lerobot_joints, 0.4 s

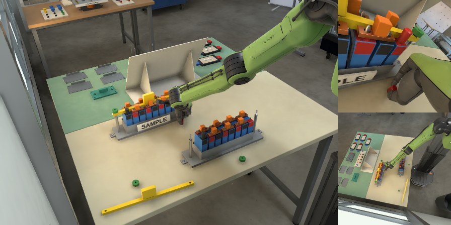R joints 17 36 28 -62 111, 291 -624 22, 1 -1 -100, -60 -80 0, 4, tips 15 32 124, 16 57 125, 7 44 71, -10 40 62. Torso joints 921. Base. Camera 655 391 879, -23 -76 -60, -95 32 -4
{"j1.pos": 16.9, "j2.pos": 36.5, "j3.pos": 27.5, "j4.pos": -62.2, "j5.pos": 110.9, "grip.pos": 4, "thumb_x.pos": 15.1, "thumb_y.pos": 31.9, "thumb_z.pos": 123.8, "index_x.pos": 16.3, "index_y.pos": 57.2, "index_z.pos": 124.9, "middle_x.pos": 6.7, "middle_y.pos": 43.7, "middle_z.pos": 70.5, "ring_x.pos": -9.9, "ring_y.pos": 40.5, "ring_z.pos": 62.4, "t1.pos": 920.6, "forward.pos": 0.0, "left.pos": 0.0, "turn_left.pos": 0.0}

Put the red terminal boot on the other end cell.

{"j1.pos": 14.9, "j2.pos": 36.8, "j3.pos": 31.9, "j4.pos": -65.4, "j5.pos": 111.6, "grip.pos": 0, "thumb_x.pos": 16.7, "thumb_y.pos": 44.1, "thumb_z.pos": 120.2, "index_x.pos": 17.7, "index_y.pos": 45.7, "index_z.pos": 120.9, "middle_x.pos": 6.8, "middle_y.pos": 43.8, "middle_z.pos": 65.5, "ring_x.pos": -9.9, "ring_y.pos": 41.0, "ring_z.pos": 58.4, "t1.pos": 920.7, "forward.pos": 0.0, "left.pos": 0.0, "turn_left.pos": 0.0}
